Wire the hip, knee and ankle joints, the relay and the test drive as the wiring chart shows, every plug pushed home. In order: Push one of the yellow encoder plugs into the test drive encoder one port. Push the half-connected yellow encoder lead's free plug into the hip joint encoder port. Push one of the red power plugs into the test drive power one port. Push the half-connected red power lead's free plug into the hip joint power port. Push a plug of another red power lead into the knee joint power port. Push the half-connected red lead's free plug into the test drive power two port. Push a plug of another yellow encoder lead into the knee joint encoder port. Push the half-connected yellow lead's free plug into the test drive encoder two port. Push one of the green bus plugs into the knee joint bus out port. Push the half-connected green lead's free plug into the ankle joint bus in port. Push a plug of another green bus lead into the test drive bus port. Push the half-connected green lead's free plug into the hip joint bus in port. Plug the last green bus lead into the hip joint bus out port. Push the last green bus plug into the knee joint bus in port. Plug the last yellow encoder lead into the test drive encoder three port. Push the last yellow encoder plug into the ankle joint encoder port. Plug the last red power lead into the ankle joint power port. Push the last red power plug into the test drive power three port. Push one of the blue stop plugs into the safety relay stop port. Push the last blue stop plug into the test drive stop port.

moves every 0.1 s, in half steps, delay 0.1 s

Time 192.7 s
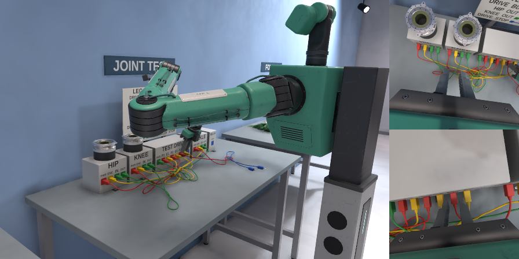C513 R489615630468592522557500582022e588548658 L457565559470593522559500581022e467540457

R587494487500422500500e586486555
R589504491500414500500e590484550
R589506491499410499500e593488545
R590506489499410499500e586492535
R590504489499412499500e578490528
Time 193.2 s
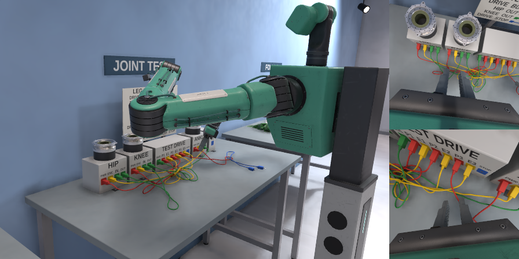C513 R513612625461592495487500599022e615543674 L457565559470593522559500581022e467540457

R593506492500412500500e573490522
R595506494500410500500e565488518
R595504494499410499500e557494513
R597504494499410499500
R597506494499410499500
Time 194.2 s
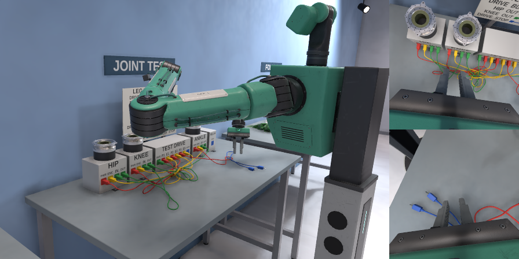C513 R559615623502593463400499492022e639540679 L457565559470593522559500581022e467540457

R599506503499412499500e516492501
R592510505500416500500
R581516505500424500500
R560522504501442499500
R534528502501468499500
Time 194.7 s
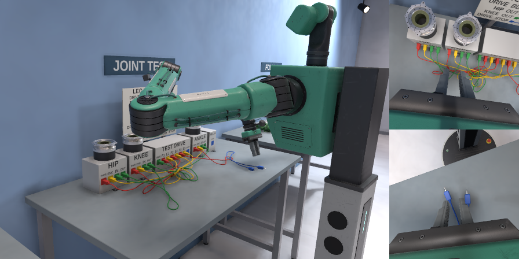C513 R584618624528593476438499422022e645539680 L457565559470593522559500581022e467540457

R514526500500486500500
hold
R503502500
hold
hold
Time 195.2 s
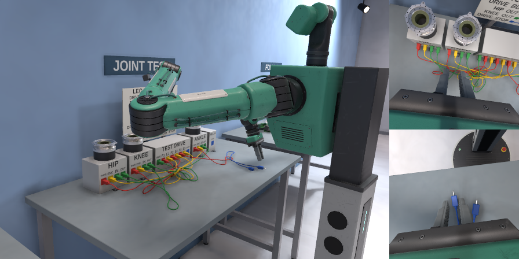C513 R587623624531593479446499416022e645541680 L457565559470593522559500581022e467540457

hold
hold
R500500497
hold
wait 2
R503510500500500500507
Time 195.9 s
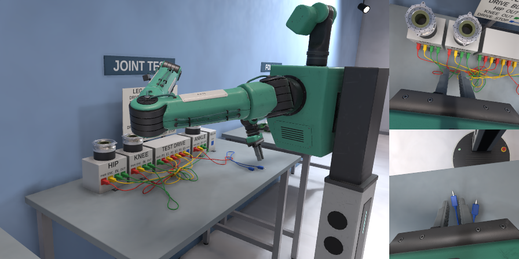C513 R587623624531593480446500416022e645541679 L457565559470593522559500581022e467540457

R506522500
R506536500501500499500
R506544500e486514497
R503540500e489514497
R501526499
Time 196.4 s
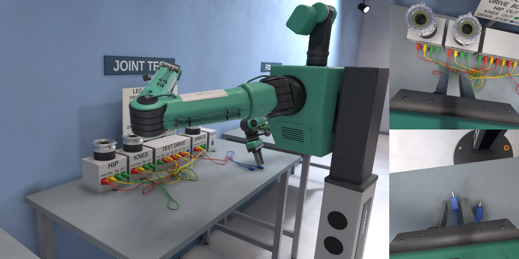C513 R588631624532593480446500416029e643544679 L457565559470593522559500581022e467540457

R501514499
hold
hold
hold
R503498500500502500471
hold
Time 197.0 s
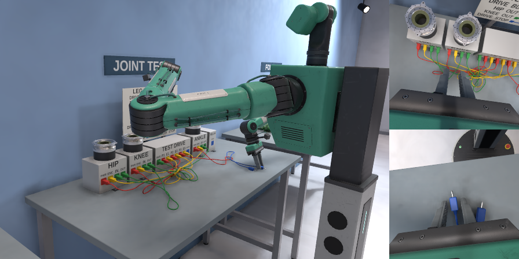C513 R587634624532593480446500416029e642546679 L457565559470593522559500581022e467540457

hold
hold
R501488499
R501472499
R499446501501504501500
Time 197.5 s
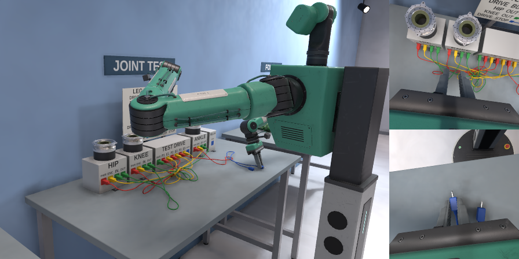C513 R587631624531593480445500416014e643545679 L457565559470593522559500581022e467540457

R496422507500514500500
R486420520500536500500
R473444535500564500500e541470503
R463470545500582500500e544484500
R460488550500590500500e544496498
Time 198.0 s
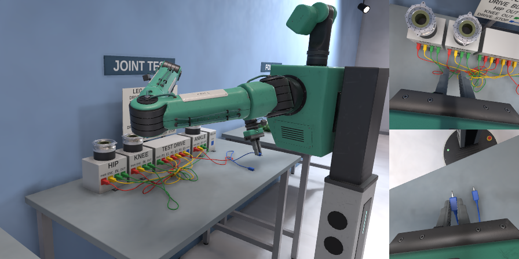C513 R583616629523593471420501439014e650538680 L457565559470593522559500581022e467540457

R459498552500592500500e544498498
R457500553501592501500e540500496
R456498555501592501500e534498496
R457498556501592501500
R456500558501592501500
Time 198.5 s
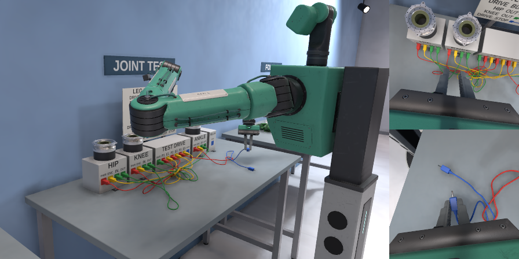C513 R571615643494593463402501519014e661537679 L457565559470593522559500581022e467540457

R458500559501592501500
R460500559501592501500e510496498
R460498562501592501500e500494500
R460498562501592501500e493496502
R463498562500594500500e483498503
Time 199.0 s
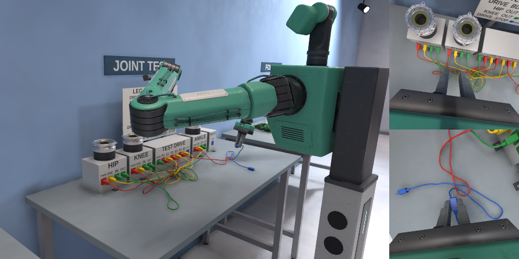C513 R560615659468593481448500586014e665536678 L457565559470593522559500581022e467540457

R463498562501592499500
R463498565503594500500
R465500563501594501500
R466502564501592501500
R460514562501576501500
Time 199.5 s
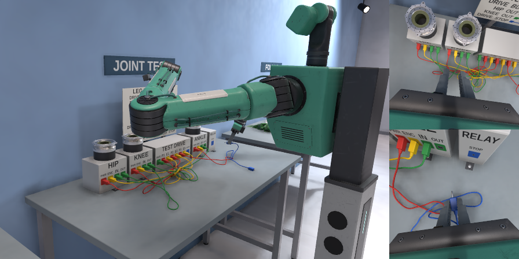C513 R549616678466593514537500593014e656538680 L457565559470593522559500581022e467540457

R453534555500552500500e428524500
R456540543500526500500e435520499
R465530531
R481514515501502501500
R492504506
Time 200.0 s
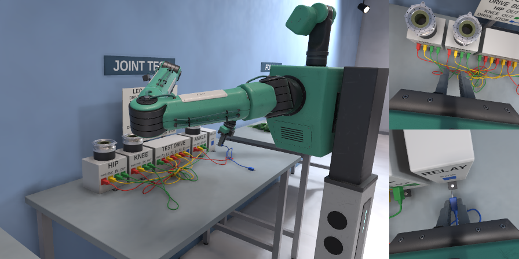C513 R539624688470593522559500581014e643543679 L457565559470593522559500581022e467540457

hold
hold
hold
R494494503500502500500
R490490507
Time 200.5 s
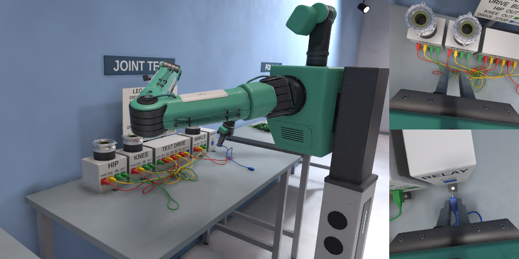C513 R538624689470593522560500580014e642543679 L457565559470593522559500581022e467540457

R488490510
R488494510
R489498509
R490498507
R490498507
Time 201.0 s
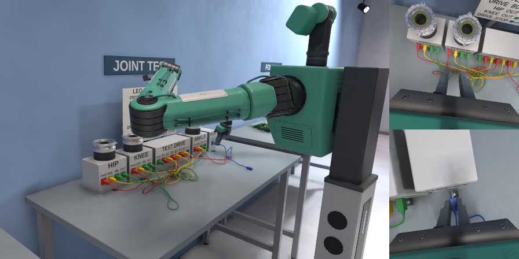C513 R534623691470593522560500580014e639543679 L457565559470593522559500581022e467540457

R489498509
R488498510
R486498512501500501500
R488498510
R488498510
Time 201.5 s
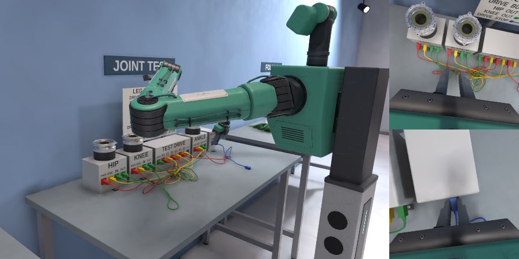C513 R532622693471593522560500580014e636544679 L457565559469593522559500581022e467540457

R489498509
hold
R494498506
R497498503
R499498501
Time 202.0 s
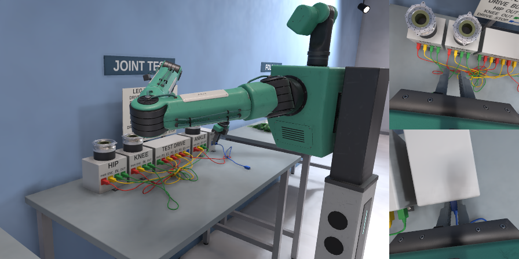C513 R531622694471593522560500580014e636544678 L457565559470593522559500581022e467540458

R500498500
R500498500
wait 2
R501498499
hold
R501498499500500500500
hold
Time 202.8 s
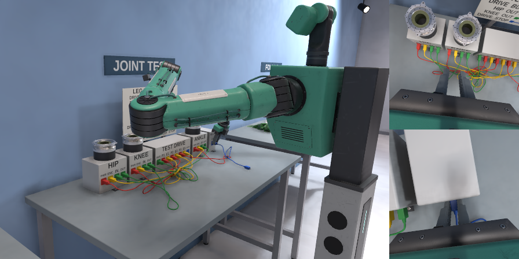C513 R531623694470593523560500580014e636544679 L457565559470593522559500581022e467540457

R501498499500500500514
R501498499500500500508
hold
hold
R504490498
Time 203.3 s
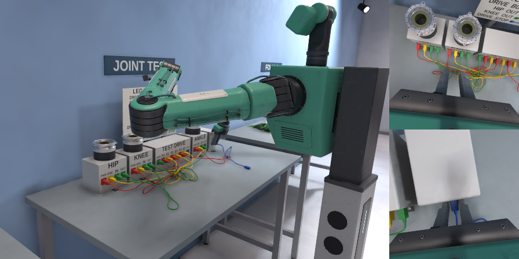C513 R531622694470593523560500580022e636544679 L457565559470593522559500581022e467540457

R507474496
R517456485500496500500
R536444465500486500500
R548448447500466500500
R544470428500436500500e558482503
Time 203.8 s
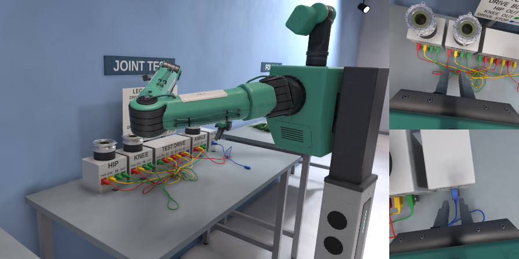C513 R537612687468593519550500586022e645539680 L457565559470593522559500581022e467540457

R536494419499414499500e547490500
R533506416497404500500e537494499
R532508417497402500500
R533508416497402500500
R535506414497400500500
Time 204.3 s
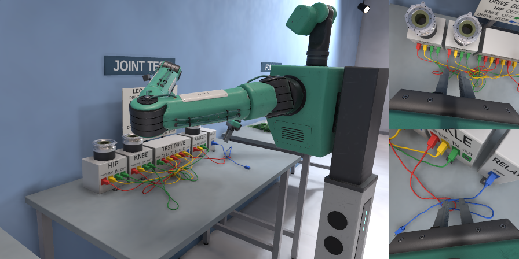C513 R545612668464593492479500598022e654537680 L457565559470593522559500581022e467540457

R539506416499402501500
R541506417500402500500e486506500
R541506420499402499500e473502502
R539504421499402499500
R541506423499402499500
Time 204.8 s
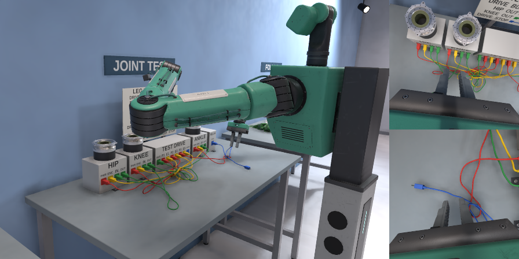C513 R556614645486593465407500537022e652540680 L457565559470593522559500581022e467540457

R542506424500402500500
R542506424499402501500e448502500
R541508428497406500500
R538512437499414499500
R531520450500428500500
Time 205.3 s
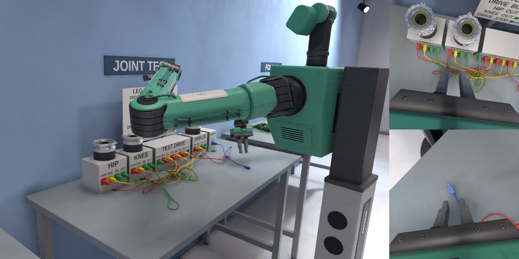C513 R566617628515593465408500460022e642541679 L457565559470593522559500581022e467540457

R519528468500456500500
R511528486500480500500
R506516497500494500500
R503504500
hold
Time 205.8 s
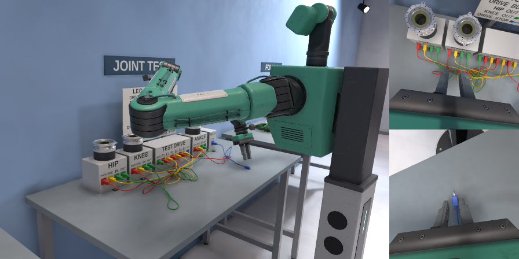C513 R569622622525593471424500435022e635545678 L457565559470593522559500581022e467540457

hold
R501510499500502500507
R503524497501502501500
R506538497e494512497
R506544497
R504538498
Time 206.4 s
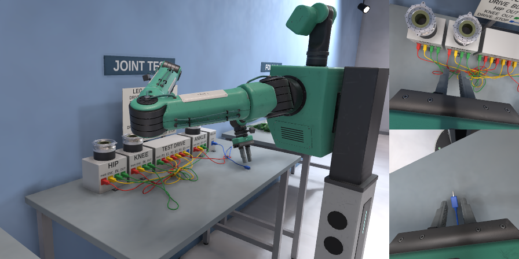C513 R570628622524593472423500436029e634548678 L457565559470593522559500581022e467540457

R501528499
R501514499
hold
hold
R501498501500502500471
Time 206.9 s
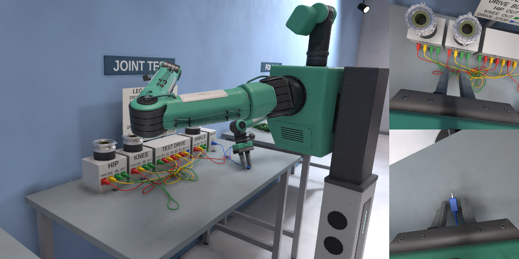C513 R570634621524593472423500436029e633550677 L457565559470593522559500581022e467540457

hold
hold
hold
R503496500
R503482500
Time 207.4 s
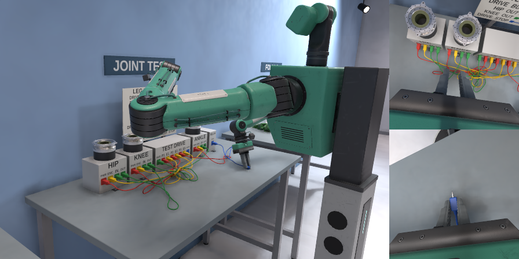C513 R570633622524593471423500437014e633550677 L457565559470593522559500581022e467540457

R501460499
R493432499501510501500
R483416500500524500500
R465430502500550500500e510468507
R446458504500576500500e507480504
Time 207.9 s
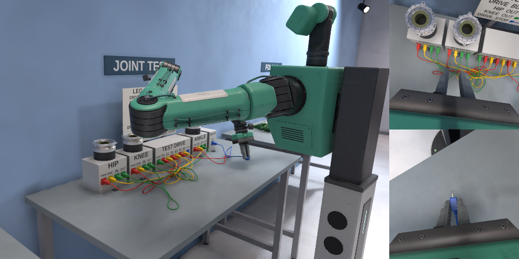C513 R566618622517593468412500452014e636543679 L457565559470593522559500581022e467540457

R434482506500588500500
R431494509500592500500
R431498509501592501500
R431498511501594501500e493504499
R431498511501594501500e487500499
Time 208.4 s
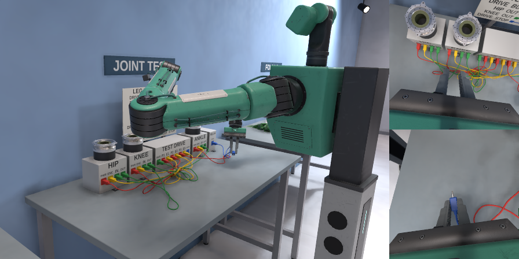C513 R547615624489593466406501533014e636543679 L457565559470593522559500581022e467540457

R432498513501594501500e480502498
R434500514501592501500e472508495
R435500516501592501500e463512492
R435498516501594501500e456512491
R437496517501594501500e445516486
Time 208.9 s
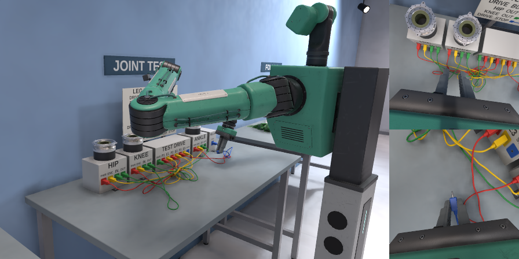C513 R529616628467593486462500593014e628545677 L457565559470593522559500581022e467540457

R438496516501594501500e437520482
R440498517501594501500e429522476
R441502518501594501500e420526468
R438506521501588501500e419526464
R440524528500566500500e428528462
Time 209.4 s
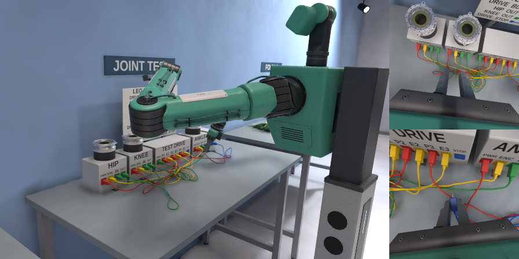C513 R512616633467593516543500590014e609551670 L457565559470593522559500581022e467540457

R444540532500540500500e444528466
R458536529500518500500
R472522523
R488508513
hold
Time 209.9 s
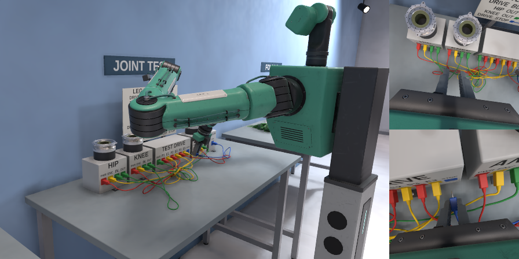C513 R501623640471593521559500581014e601555665 L457565559470593522559500581022e467540457

R501498501
hold
R503498500
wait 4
R504498501
hold
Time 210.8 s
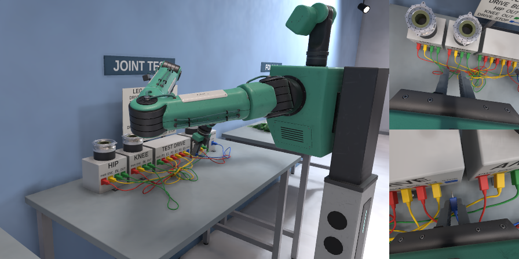C513 R501623640471593521559500581014e601555665 L457565559470593522559500581022e467540457

hold
hold
R497494503502502504500
R492492509503504506500
R489492512
R489496512
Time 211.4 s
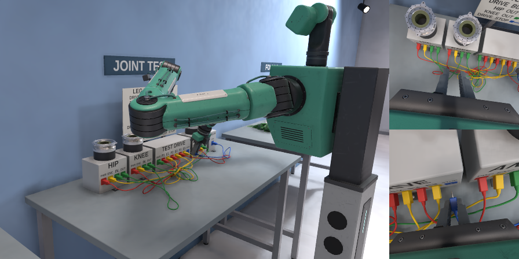C513 R500623641469592523560500580014e600555664 L457565559470593522559500581022e467540457

R492498509
R493498507
R490498507
R489498509
R488498510
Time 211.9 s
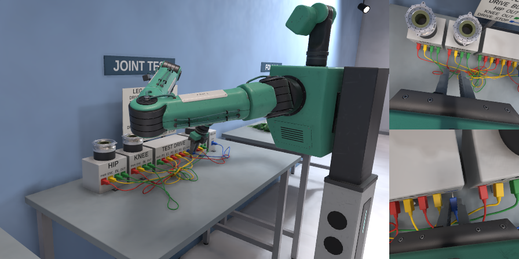C513 R497623643469592523560500580014e599555664 L457565559470593522559500581022e467540457

R488496513
R489496512
R489498512
R490498510
hold
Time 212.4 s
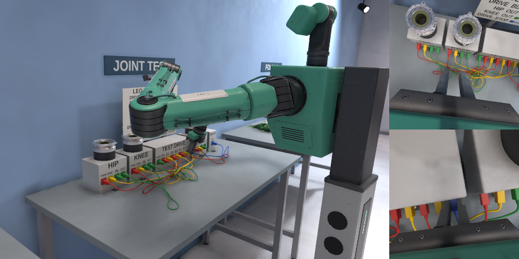C513 R495623645470593523560500580014e597555662 L457565559470593522559500581022e467540458

R496498504
R499498504
R501498501
R503496500
hold
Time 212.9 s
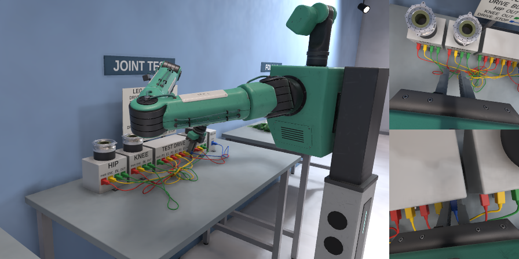C513 R495623645470592523560500580014e598555663 L457565559470593522559500581022e467540457

hold
R503496500500500500515 L504512504
R503494500500500500508 L502532510
R507482496e502486504 L500560520
R514464491 L498580528
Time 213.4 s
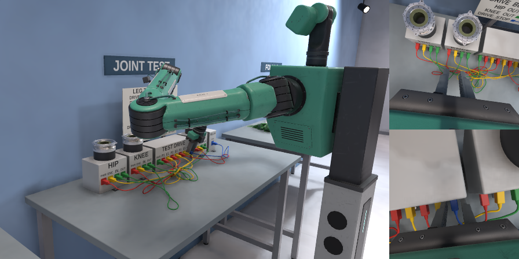C513 R495622645470592523560500580022e597555663 L457568560470593522559500581022e467542458

R531442479 L499598533
R549430466 L498610534
R567424453 L498612537
R577424446500500500500e532462525 L497610535
R575428447 L492600534e502538532
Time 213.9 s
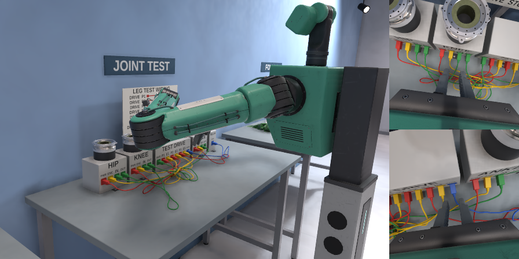C513 R506606637469592523560500580022e605546669 L455597569470593522558500581022e467555465

R568436452 L487586531e502534532
R551452463 L485560524
R533468477 L488536516499502501500
R518484487 L492514509
L497502503500500500500
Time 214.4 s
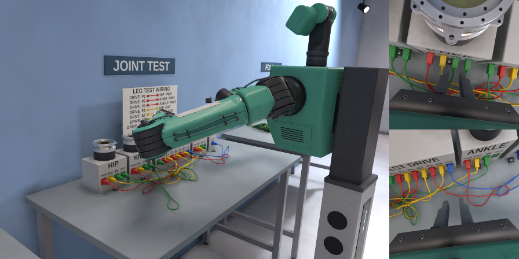C513 R519593627469592523560500580022e608541672 L452615576470593522559501581022e468561470

hold
hold
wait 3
L504496501
hold
hold
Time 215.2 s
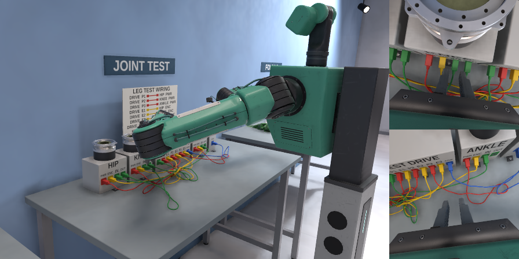C513 R520593627469592523560500580022e608541672 L451615576470593522559500581022e468560470

hold
L497506503
L490516507
L488528510
L489534512501500501500
L492532509
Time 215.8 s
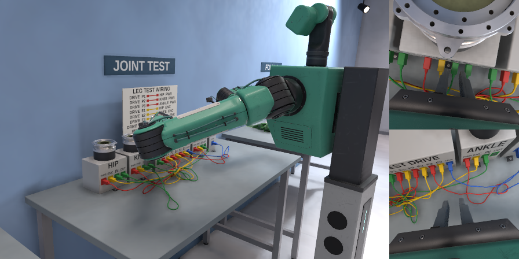C513 R520593627469592523560500580022e608541672 L449619578470593522559500581022e468563473

L496524504
L501512501
hold
hold
L503496500500500500478
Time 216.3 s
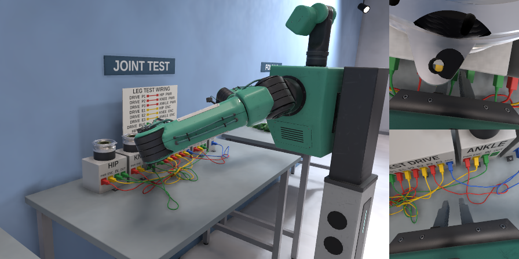C513 R520593627469592523560500580022e608541672 L448624579470593522559500581022e469564473

hold
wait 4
L500496500
L497496503
L496496504
L492496506
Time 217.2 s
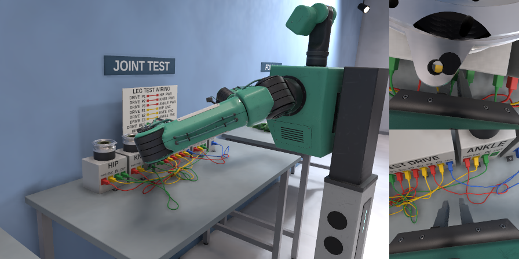C513 R520593627469592523560500580022e608541672 L448624579470593522559500581014e469564474

L489498509
L489498509
hold
L490498507
L493498504
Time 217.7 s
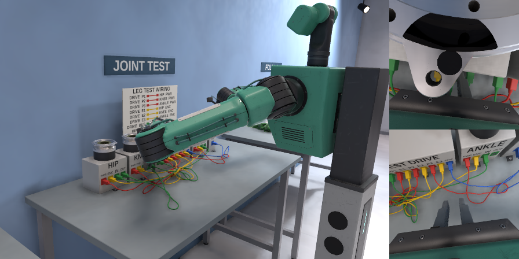C513 R520593627469592523560500580022e608541672 L448624579471593521559500581014e469565474

L496498502
L499498501
R503498500 L500498500
hold
hold
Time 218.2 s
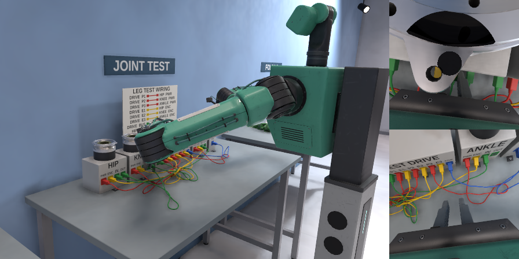C513 R520593627469592523560500580022e608541672 L448624579470593522559500581014e469565474

L503498500500500500500
hold
hold
hold
L503498500500500500515
L503498500500500500508
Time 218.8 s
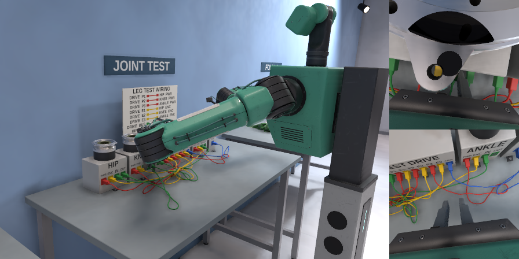C513 R520593627469592523560500580022e608541672 L448624579470593522559500581015e469565473

hold
hold
L504490498
L507474496
L514456488
L533438477
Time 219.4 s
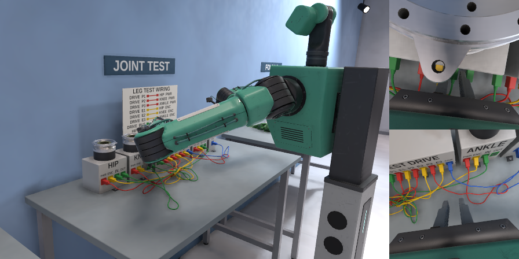C513 R520593627469592523560500580022e608541672 L448621578470593522559500581022e468563472

L553426462
L571422452
L578424444
L575428447
L563440455500500500500e501470473
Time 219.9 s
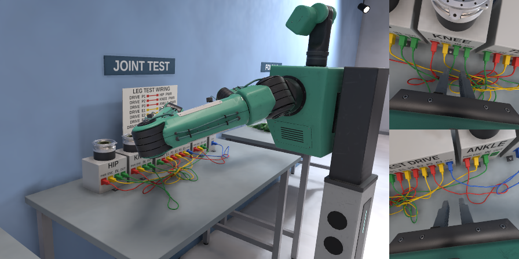C513 R520593627469592523560500580022e609541672 L462604568470593522559500581022e468557463

L545458468
L529474481
L515486493
hold
hold
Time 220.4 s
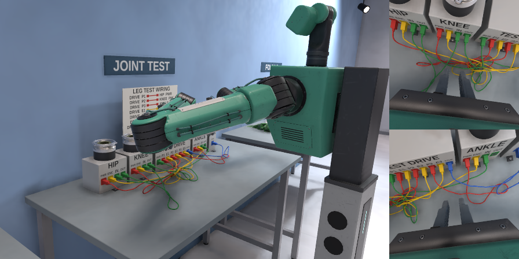C513 R520593627469592523560500580022e608541672 L472594561470593522559500581022e469552458

hold
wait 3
L503500500
hold
hold
hold
